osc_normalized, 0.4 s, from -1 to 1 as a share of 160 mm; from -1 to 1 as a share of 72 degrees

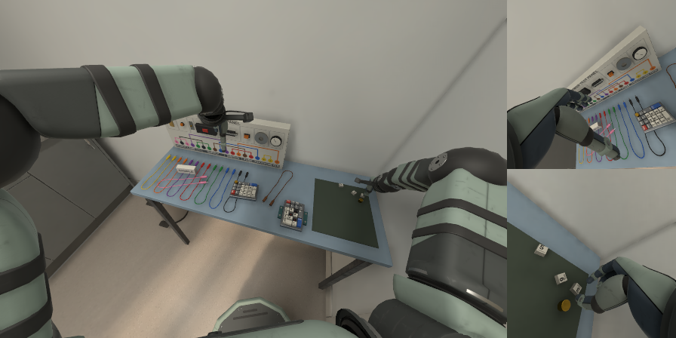R 511 -577 52, 0 1 -100, 74 -67 -1, 14, tips 13 20 104, 13 58 105, 5 36 62, -8 34 55. L 571 25 360, 0 0 -100, -100 0 0, 81, tips 13 10 103, 18 -89 104, 3 -89 105, -11 -90 102. Base. Camera 134 -13 684, 67 -9 -73, -13 -99 0

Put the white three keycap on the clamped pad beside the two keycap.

[0.010, -0.044, -0.009, 0.000, 0.000, 0.000, 0.64, 0.000, 0.000, 0.000, 0.000, 0.000, 0.000, 0.000, 0.000, 0.000, 0.000, 0.000, 0.000, 0.000, 0.000, 0.000, 0.000, 0.000, 0.000, -1.00, 0.000, 0.000, 0.000, 0.000, 0.000, 0.000, 0.000, 0.000, 0.000, 0.000, 0.000, 0.000, 0.000, 0.000, 0.000]
